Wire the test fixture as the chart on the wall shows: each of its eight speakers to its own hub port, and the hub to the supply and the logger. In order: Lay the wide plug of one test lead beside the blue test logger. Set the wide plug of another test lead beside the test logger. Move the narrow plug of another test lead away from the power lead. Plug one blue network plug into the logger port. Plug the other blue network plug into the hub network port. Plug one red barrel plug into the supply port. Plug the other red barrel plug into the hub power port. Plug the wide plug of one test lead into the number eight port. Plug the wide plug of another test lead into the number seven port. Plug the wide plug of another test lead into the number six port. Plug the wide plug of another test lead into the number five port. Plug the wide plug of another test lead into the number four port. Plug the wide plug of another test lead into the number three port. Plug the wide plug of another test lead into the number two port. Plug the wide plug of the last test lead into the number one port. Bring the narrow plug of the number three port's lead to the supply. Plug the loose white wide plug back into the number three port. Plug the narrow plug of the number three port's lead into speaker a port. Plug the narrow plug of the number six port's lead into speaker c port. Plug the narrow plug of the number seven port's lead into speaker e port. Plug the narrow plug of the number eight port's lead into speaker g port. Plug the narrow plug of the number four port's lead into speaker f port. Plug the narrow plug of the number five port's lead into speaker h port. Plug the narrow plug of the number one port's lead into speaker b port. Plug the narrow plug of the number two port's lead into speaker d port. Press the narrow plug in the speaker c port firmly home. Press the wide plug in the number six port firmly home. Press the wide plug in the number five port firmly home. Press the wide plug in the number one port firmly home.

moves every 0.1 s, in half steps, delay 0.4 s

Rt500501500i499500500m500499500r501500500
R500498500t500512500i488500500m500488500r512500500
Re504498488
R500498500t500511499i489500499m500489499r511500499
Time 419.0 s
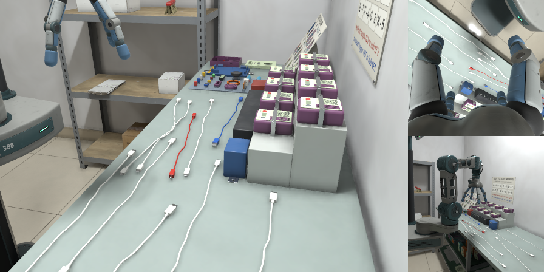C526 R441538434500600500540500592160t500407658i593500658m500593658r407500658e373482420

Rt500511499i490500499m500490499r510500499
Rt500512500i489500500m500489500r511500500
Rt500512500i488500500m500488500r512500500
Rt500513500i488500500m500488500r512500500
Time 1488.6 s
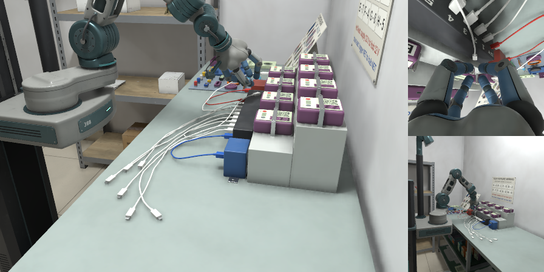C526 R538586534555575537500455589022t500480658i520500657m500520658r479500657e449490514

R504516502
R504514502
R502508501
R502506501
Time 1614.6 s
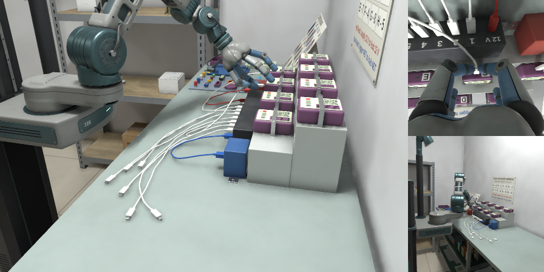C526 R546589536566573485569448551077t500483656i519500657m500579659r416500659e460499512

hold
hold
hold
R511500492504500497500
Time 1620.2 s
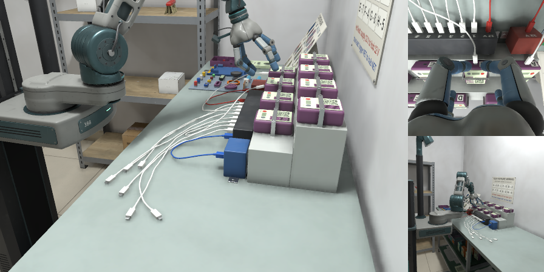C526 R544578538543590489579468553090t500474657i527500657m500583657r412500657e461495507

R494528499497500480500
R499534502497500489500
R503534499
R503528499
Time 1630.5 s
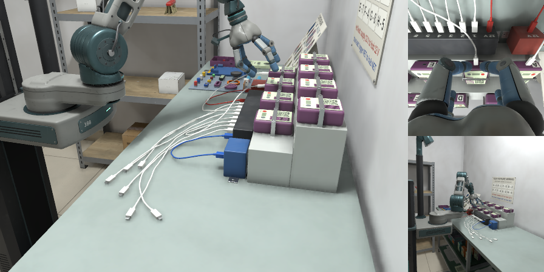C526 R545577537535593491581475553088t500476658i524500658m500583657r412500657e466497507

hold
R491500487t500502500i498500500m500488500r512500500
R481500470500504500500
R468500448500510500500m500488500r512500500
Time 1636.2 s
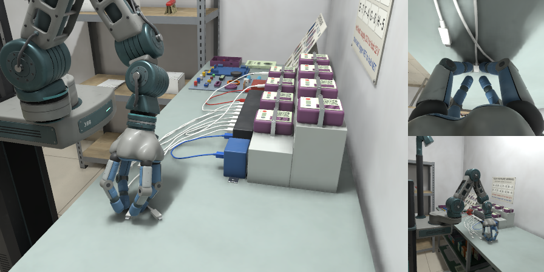C526 R462613403484590460558476422026t500478658i522500658m500523658r477500658e441492444

Rt500506499i493500499m500494499r506500499
R500502500t500501499i496500499m500494499r506500499
Ri498500499m500494500r506500500
Rm500494500
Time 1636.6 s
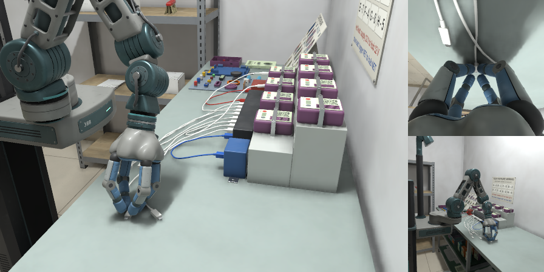C526 R462613403484590460558476422010t500486658i515500658m500515658r485500658e441492444

Rt500505498i494500497m500496497r504500497
Rt500508497i489500495m500491494r509500494
Rt500511495i485500492m500487491r513500491
Ri484500492r513500492
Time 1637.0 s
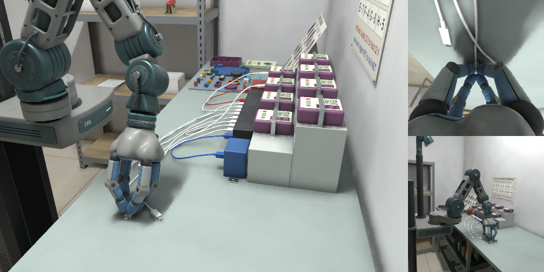C526 R462613403484590460558476422007t500485658i514500659m500511659r489500659e441492444

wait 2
R500502500501500503500t500509495i486500493m500490494r510500494
R500502500502500505500t500503497i495500496m500499497r501500497
R500502500501500507500t500495499i505500499m500509500r491500500
R500502500501500507500t500492499i509500499m500512500r488500500
Rt500492500i510500500m500510501r490500501
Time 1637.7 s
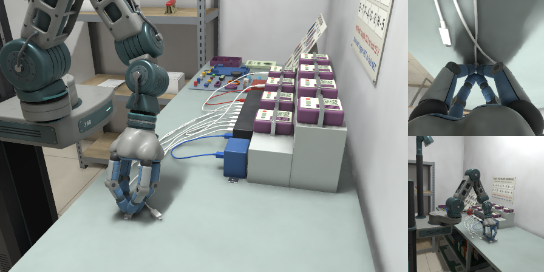C526 R462613403484590461558477422005t500486659i514500659m500510657r490500657e441492444

Rt500496500
Ri502500500
hold
Rt500505500i496500500m500495500r505500500
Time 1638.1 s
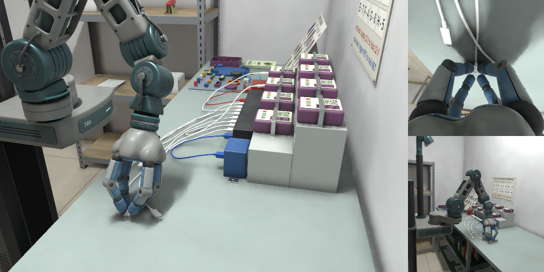C526 R462613403480590461559480422023t500478657i521500657m500520657r480500657e443493443

hold
Rt500505500i496500500m500495500r505500500
Rt500505500i496500500m500495500r505500500
Rt500505500i496500500m500495500r505500500
Rt500505500i496500500m500495500r505500500
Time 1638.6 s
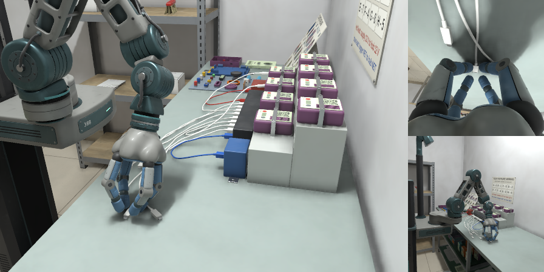C526 R462613403480590461559480422019t500481657i520500657m500519657r481500658e443493443

Rt500501500i495500500m500495500r505500500
Rt500499500i495500500m500495500r505500500
Ri499500500m500494500r506500500
Rt500502499i499500499m500496499r504500499
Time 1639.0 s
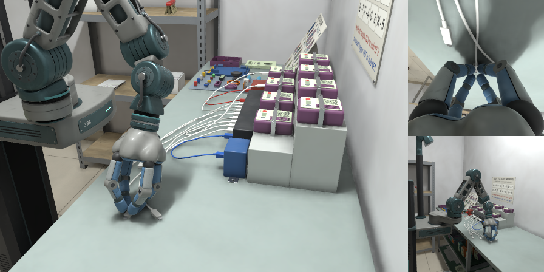C526 R462613403480590461559480422008t500486658i516500658m500513658r487500658e443493444

Rt500505498i494500497m500494496r506500496
Rt500508496i490500495m500489493r511500493
Rt500510495i487500493m500487491r514500491
Rr513500492
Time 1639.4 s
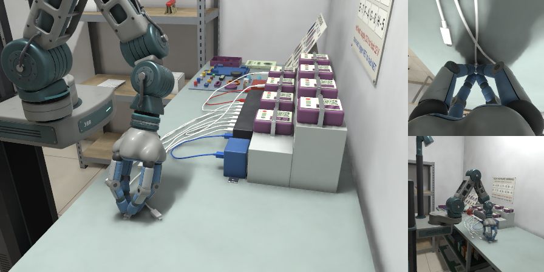C526 R462613403480590461559480422007t500485658i514500658m500511659r489500659e443493444

Rm500488493
Rr512500493
hold
R501500498
R501496498
R500492500
R500484500
R501474503
R503462511500496500500
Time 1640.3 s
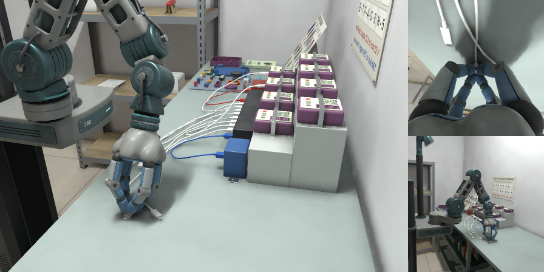C526 R462613403480590461559480422005t500485658i514500658m500510657r491500657e443493443

R509454522501490498500
R518454540502484496500
R525456556502476496500
R531458567501472494500
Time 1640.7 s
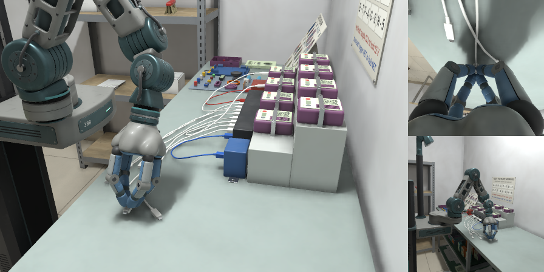C526 R463607404481590461560479423005t500485658i514500658m500510657r491500657e439490445

R532460573502470492500e448488518
R532462573504470493500e450492510
R531462572505470496500e456494507
R534462574505470496500
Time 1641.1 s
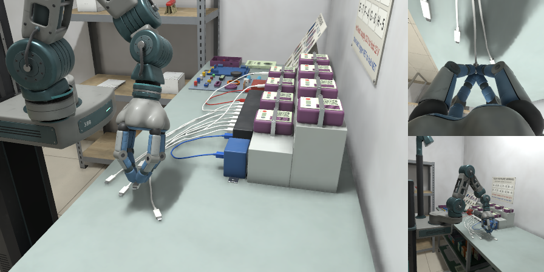C526 R467599413489591460569478431005t500485658i514500658m500510657r491500657e431486450

R532462573505470494500
R530466574507468495500
R529472575505468498500
R529482580504466500500
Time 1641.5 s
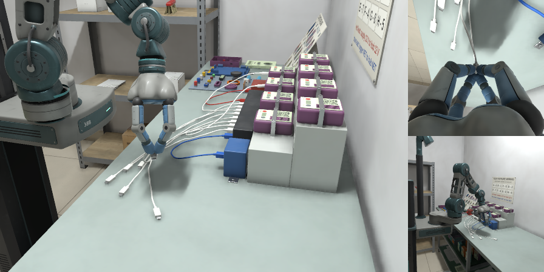C526 R475589430504592461583475450005t500485658i514500658m500510657r491500657e419484453

R527490583506464501500
R523496586508464502500
R522498585507464504500
R522498585504462505500
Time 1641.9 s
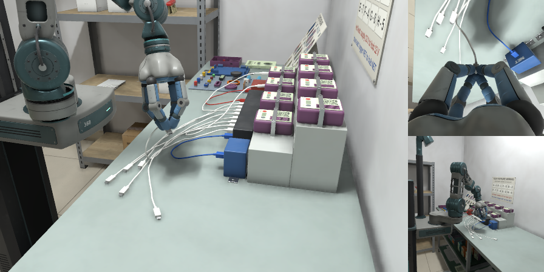C526 R481583445514593466591475468005t500485658i514500658m500510657r491500657e415483453

R523498586504462505500
R523498586504462505500
R524498584506464505500
R524498584506464505500
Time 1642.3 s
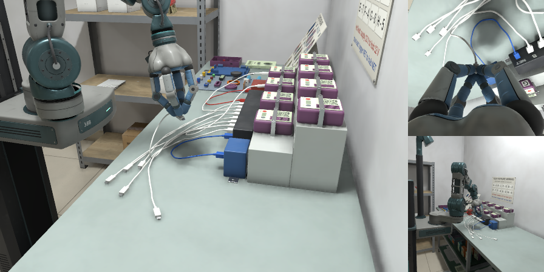C526 R487582466521595476597478496005t500485658i514500658m500510657r491500657e419483456

R525494583504464505500
R533486575504468505500
R546478564504472505500
R564474546504478506500
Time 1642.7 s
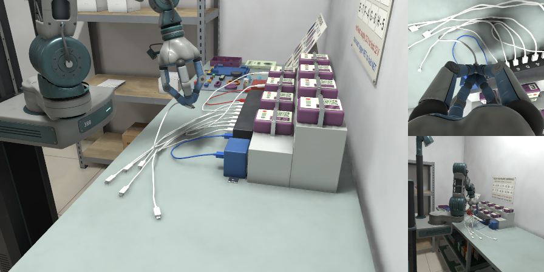C526 R491582482522596484596481519005t500485658i514500658m500510657r491500657e423483460

R580476532503484508500
R588498525503486508500
R587522520503486508500
R576546514504488506500
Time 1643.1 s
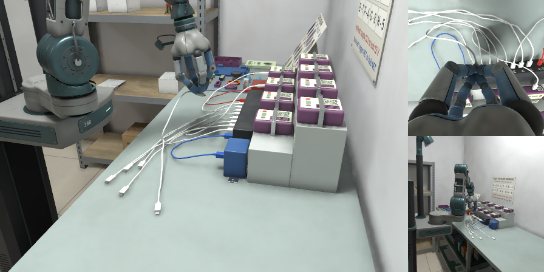C526 R502578498521598492590484541005t500486658i514500658m500510657r491500657e434484468

R564560510504492505500
R550558503
R539548498500498500500
R524536497
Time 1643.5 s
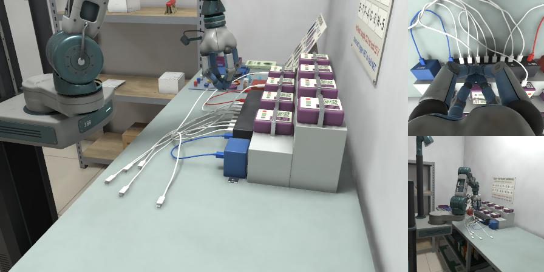C526 R518580502515599495586489549005t500486658i514500658m500510657r491500657e446488475

R515526497
R506518496501500498500
R503514499
R500510500
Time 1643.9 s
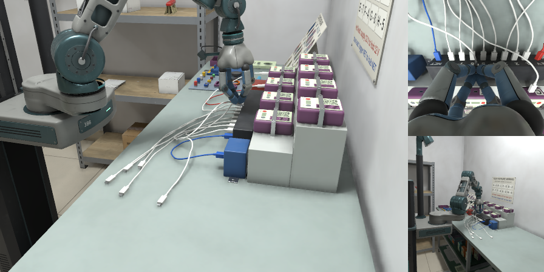C526 R528592503512599496585491552005t500486658i514500658m500510657r491500657e461495480

hold
R498504499
hold
hold
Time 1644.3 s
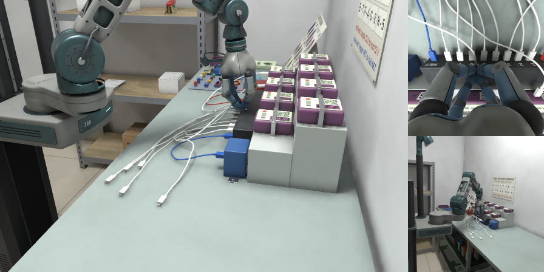C526 R529595503513599497585490552005t500486658i514500658m500510657r491500657e462496480

Rt500497500i502500500
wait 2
Rt500497500i502500500
Rt500497500i502500500
Ri502500500
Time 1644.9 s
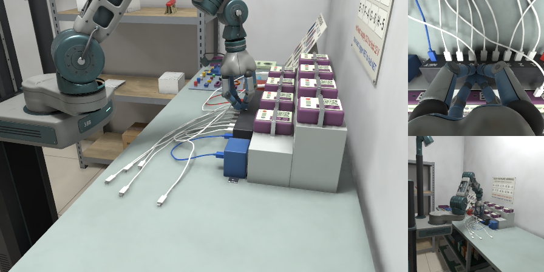C526 R529595503514599497585490552006t500485657i515500657m500510657r491500657e462496480

Rt500497500i502500500
Rt500497500i502500500
Rt500497500i502500500
Rt500496500i502500500
Rt500496500i502500500
Ri502500500
Ri502500500
Ri502500500
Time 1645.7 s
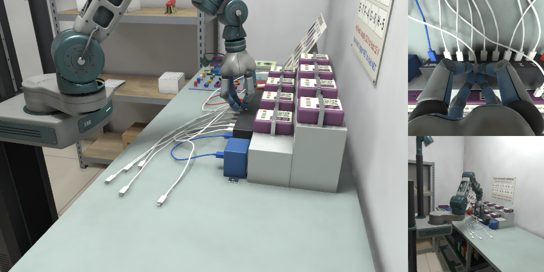C526 R529595503514599497585490552013t500477657i519500657m500510657r491500657e462496480

Ri502500500
Ri502500500
Ri502500500
Ri502500500
Ri502500500
Ri502500500
Ri502500500
Ri502500500
Ri502500500
